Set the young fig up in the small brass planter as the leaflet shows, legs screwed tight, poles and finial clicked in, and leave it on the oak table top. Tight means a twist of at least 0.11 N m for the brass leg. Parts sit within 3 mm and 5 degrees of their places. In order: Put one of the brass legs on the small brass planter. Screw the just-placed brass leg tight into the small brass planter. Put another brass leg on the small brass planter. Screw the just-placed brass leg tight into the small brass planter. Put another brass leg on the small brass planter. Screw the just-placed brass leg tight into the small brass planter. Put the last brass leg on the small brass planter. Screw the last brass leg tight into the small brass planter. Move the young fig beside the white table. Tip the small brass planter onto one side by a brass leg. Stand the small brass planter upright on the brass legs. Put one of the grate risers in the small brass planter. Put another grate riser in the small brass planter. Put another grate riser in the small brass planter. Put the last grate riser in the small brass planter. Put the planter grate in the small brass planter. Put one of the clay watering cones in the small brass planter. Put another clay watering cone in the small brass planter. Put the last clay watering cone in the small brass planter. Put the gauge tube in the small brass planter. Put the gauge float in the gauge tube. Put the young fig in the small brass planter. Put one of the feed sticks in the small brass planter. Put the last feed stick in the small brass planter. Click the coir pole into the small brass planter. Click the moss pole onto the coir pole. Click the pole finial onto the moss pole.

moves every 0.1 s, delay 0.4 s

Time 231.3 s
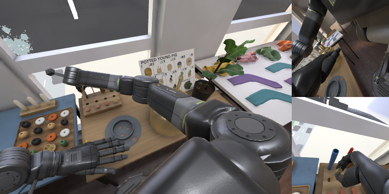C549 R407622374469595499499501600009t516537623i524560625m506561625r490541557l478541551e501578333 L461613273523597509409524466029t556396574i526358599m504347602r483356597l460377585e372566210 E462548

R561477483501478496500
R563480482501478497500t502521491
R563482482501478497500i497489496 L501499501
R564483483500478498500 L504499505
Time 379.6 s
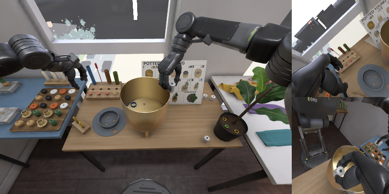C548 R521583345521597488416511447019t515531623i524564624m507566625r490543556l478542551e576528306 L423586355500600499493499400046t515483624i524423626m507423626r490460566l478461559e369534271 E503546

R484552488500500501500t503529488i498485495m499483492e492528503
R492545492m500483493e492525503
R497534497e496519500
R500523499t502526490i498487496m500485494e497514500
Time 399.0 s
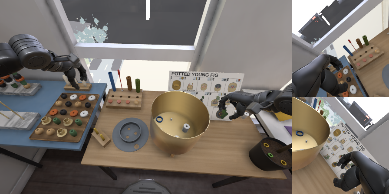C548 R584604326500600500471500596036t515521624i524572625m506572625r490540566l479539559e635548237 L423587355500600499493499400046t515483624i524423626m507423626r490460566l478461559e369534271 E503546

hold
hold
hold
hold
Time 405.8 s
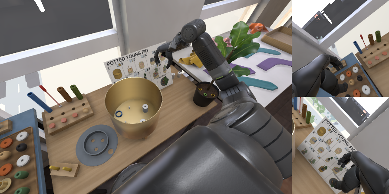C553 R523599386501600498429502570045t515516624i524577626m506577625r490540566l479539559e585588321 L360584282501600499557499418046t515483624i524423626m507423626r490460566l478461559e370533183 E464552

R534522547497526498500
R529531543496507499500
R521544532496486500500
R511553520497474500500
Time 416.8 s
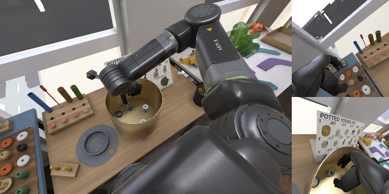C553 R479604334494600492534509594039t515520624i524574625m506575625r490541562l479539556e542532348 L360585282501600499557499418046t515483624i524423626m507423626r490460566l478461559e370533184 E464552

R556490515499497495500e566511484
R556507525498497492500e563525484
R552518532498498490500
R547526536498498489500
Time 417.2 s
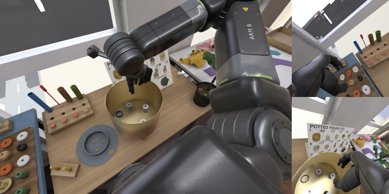C553 R492583332495600493533508594040t515520624i524574625m506575625r490540565l479539559e561519341 L360585282501600499557499418046t515483624i524423626m507423626r490460566l478461559e371533184 E464552

R542530539498499489500
R539533541498499489500
R537534543499499489500
R535535545500498490500
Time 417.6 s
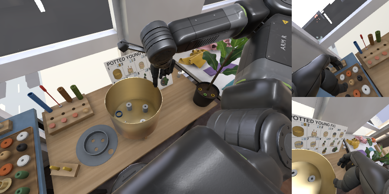C553 R514587342506599490530508595040t515520624i524574625m507575625r490540566l479539559e583531334 L360584282501600499557499418046t515483624i524423626m507423626r490460566l478461559e370533183 E464552

R532535546500497491500
R531535546500496493500
R529535547501496496500
R528536548502495498500
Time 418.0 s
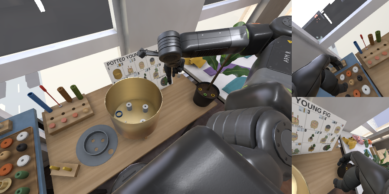C553 R531600359521597487530507595040t515520624i524574625m507575625r490540566l479539559e592540330 L360584282501600499557499418046t515483624i524423626m507423626r490460566l478461559e370533183 E464552

R526535548503493499500e500511501 Le500499500
R525535549503491501500e497511502
R525534550503491503500e495509504
R523533552503490505500
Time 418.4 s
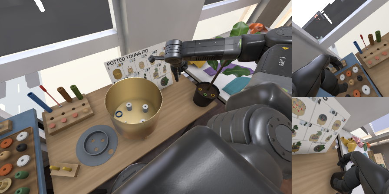C553 R543613376529595486526506596040t515520624i524574625m507575625r490540566l479539559e593543329 L360584282501600499557499418046t515483624i524423626m507423626r490460566l478461559e370533183 E464552

R521533552503489505500
R519532553503488506500
R516530553503488506500
R513525547503489504500
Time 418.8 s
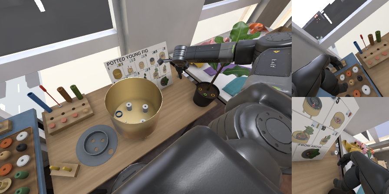C553 R555630399529595492514504599040t515520624i524574625m507575625r490540566l479539559e590547331 L360584282500600499557499418046t515483624i524423626m507423626r490460566l478461559e370532183 E464552

R508520539503490502500
R503515524
R500512510502497500500
R498507502
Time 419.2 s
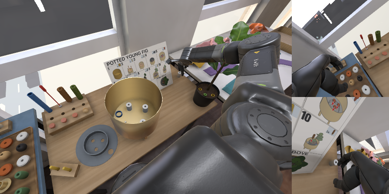C553 R563642418523597497499503600040t515520624i524574625m507575625r490540566l479539559e583551336 L360584282501600499557499418046t515483624i524423626m507423626r490460566l478461559e370532183 E464552

hold
hold
hold
hold
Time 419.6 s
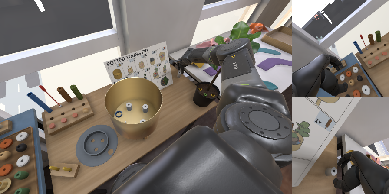C553 R566650428522598501490501599040t515520624i524574625m507575625r490540566l479539559e573559340 L360584282501600499557499418046t515483624i524423626m507423626r490460566l478461559e370532183 E464552

hold
hold
R498498499
hold
hold
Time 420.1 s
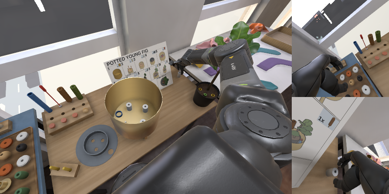C553 R565650429522598502489500599040t515520624i524574625m507575625r490540566l479539559e573559340 L360584282501600499557499418046t515483624i524423626m507423626r490460566l478461559e370532183 E464552

hold
R500505500t500505500i500495500m500495500
R500511500t500510500i500489500m500489500
R499515500501499499500t500511500i500488500m500489500
R499513500t500502500i499499500m500499500
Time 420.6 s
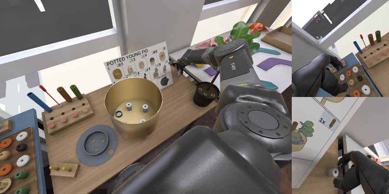C553 R565650429522598502489500599040t515520624i524574625m507575625r490540566l479539559e573559340 L360584282501600499557499418046t515483624i524423626m507423626r490460566l478461559e370532183 E464552

R499508500t502512497i499495498m499496498r500500498l500501498
Rt503525491i498489496m499490495r500500497l500500497
Rt504530488i498484495m499486494l501500497
Rt503525490i498486495m500489495r500500497l501501497
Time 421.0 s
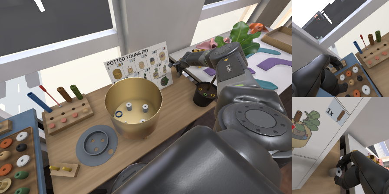C553 R564655429523597503489499599023t514527624i524565626m507565625r490540566l479539559e570563341 L360584282501600499557499418046t515483624i524423626m507423626r490460566l478461559e370532183 E464552

Rt502519494i498487496m500491497r500500497l501501498
R500498499r500500497l500500498
R500491499r500500497l500500498
R500481498l500500498
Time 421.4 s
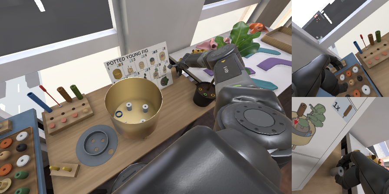C553 R564656429523597503489499599018t515531623i524565625m506564624r490540562l479539556e569564341 L360584282501600499557499418046t515483624i524423626m507423626r490460566l478461559e370532183 E464552

R499469496i498488497r500501497l500501498
R496460492
R491451485t503522492l500501499
R486445478t503525490i498486495m499489495r499501499l500501499
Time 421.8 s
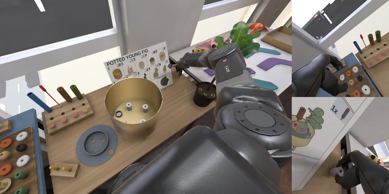C553 R564653429523597503489499599019t515530624i524565625m506564624r491540559l479540553e571561341 L360584282501600499557499418046t515483624i524423626m507423626r490460566l478461559e370532183 E464552

R482444472t503527489i498484494m499488495
R479446467t503528489r499501499
R476450463499498500500r500502499
R474452461499495500500m500488495
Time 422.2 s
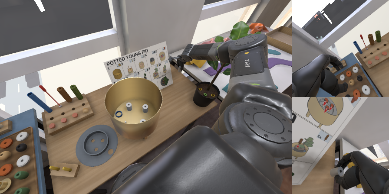C553 R561634424523597504489499599018t515531623i524565625m506564624r490541557l478541551e584550335 L360584282501600499557499418046t515483624i524423626m507423626r490460566l478461559e370532183 E464552

R472455459499487500500
R471457456499478500500
R470460454499471499500
R469462453499466499500t504527489m500489495
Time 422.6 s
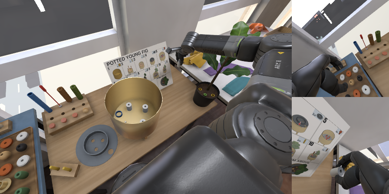C553 R553616412523597504487499599018t514531624i524565625m506563624r490543556l478541551e593547328 L360584282501600499557499418046t515483624i524423626m507423626r490460566l478461559e370532183 E464552

R468465452499462498500
R466467451500458498500
R464471450501454499500
R463475450501451499500e503503494
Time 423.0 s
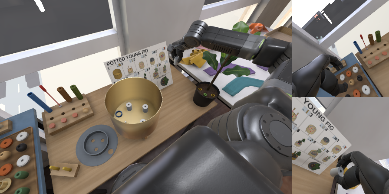C553 R539596392520597513450499587018t514531624i524564625m506563624r490543556l478541551e604547317 L360584282501600499557499418046t515483624i524423626m507423626r490460566l478461559e370532184 E464552

R463480451501450499500e498501501
R462484451500449500500e493497509
R461488451499448500500t503526490i497485495
R460494452499449500500
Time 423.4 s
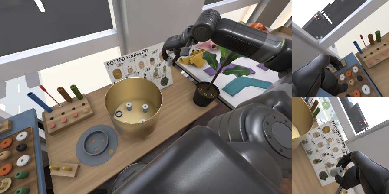C553 R524584372511596526408500540018t514531623i524565625m506563624r490543556l478541551e608548312 L360584282501600499557499418046t515483624i524423626m507423626r490460566l478461559e370532184 E464552

R459500453498449500500
R457506453497449500500e464480536
R456512453496450499500e456478540
R458519456497453498500e446482541
